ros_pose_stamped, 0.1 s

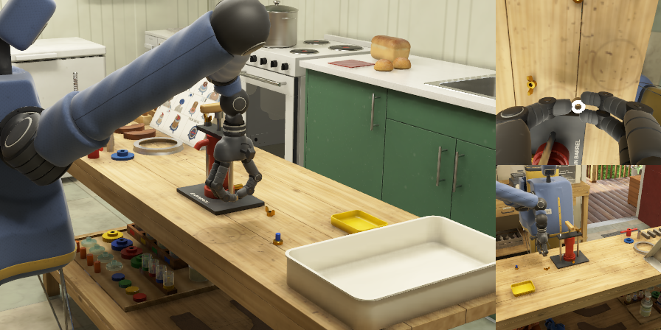R 579 -217 65, -1 0 -100, -100 -6 1, 11, tips 0 -21 158, 15 13 160, -15 13 160. Camera -333 -1966 742, 46 84 -28, 88 -48 0
pose: {position: {x: 0.5787, y: -0.2172, z: 0.0646}, orientation: {x: 0.727, y: -0.686, z: -0.002, w: 0.005}}
gripper: {position: 0.0112}
thumb: {thumb_x: 0.0000, thumb_y: -0.0212, thumb_z: 0.1583}
index: {index_x: 0.0152, index_y: 0.0125, index_z: 0.1602}
middle: {middle_x: -0.0152, middle_y: 0.0125, middle_z: 0.1601}

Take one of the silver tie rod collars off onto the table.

pose: {position: {x: 0.5777, y: -0.2204, z: 0.0207}, orientation: {x: 0.727, y: -0.687, z: -0.001, w: 0.003}}
gripper: {position: 0.0000}
thumb: {thumb_x: 0.0000, thumb_y: -0.0192, thumb_z: 0.1576}
index: {index_x: 0.0152, index_y: 0.0099, index_z: 0.1590}
middle: {middle_x: -0.0152, middle_y: 0.0101, middle_z: 0.1587}
